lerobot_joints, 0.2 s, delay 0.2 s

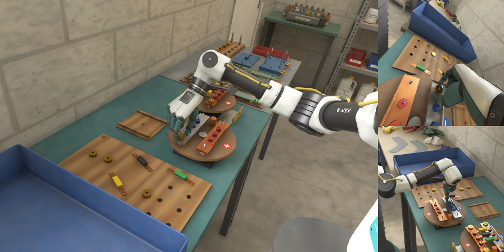R joints 17 56 86 91 -88 -64, 429 -448 84, 1 3 -100, 43 90 3, 17, tips 15 25 125, 15 69 126, 7 44 74, -10 40 66, -22 39 59. Torso joints 396. Base. Camera 252 235 598, 19 -81 -56, -95 -30 12
{"j1.pos": 16.6, "j2.pos": 56.3, "j3.pos": 86.1, "j4.pos": 90.6, "j5.pos": -87.6, "j6.pos": -64.3, "grip.pos": 17, "thumb_x.pos": 14.9, "thumb_y.pos": 24.8, "thumb_z.pos": 124.6, "index_x.pos": 15.2, "index_y.pos": 69.3, "index_z.pos": 125.5, "middle_x.pos": 6.7, "middle_y.pos": 43.6, "middle_z.pos": 73.6, "ring_x.pos": -9.7, "ring_y.pos": 40.3, "ring_z.pos": 66.1, "little_x.pos": -21.6, "little_y.pos": 39.2, "little_z.pos": 59.2, "t1.pos": 395.9, "forward.pos": 0.0, "left.pos": 0.0, "turn_left.pos": 0.0}

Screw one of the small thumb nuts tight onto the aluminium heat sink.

{"j1.pos": 16.7, "j2.pos": 56.3, "j3.pos": 86.1, "j4.pos": 90.6, "j5.pos": -87.6, "j6.pos": -64.3, "grip.pos": 8, "thumb_x.pos": 14.9, "thumb_y.pos": 30.8, "thumb_z.pos": 124.6, "index_x.pos": 15.3, "index_y.pos": 63.2, "index_z.pos": 125.6, "middle_x.pos": 6.6, "middle_y.pos": 43.7, "middle_z.pos": 73.3, "ring_x.pos": -9.7, "ring_y.pos": 40.3, "ring_z.pos": 66.2, "little_x.pos": -20.6, "little_y.pos": 39.3, "little_z.pos": 59.0, "t1.pos": 395.9, "forward.pos": 0.0, "left.pos": 0.0, "turn_left.pos": 0.0}
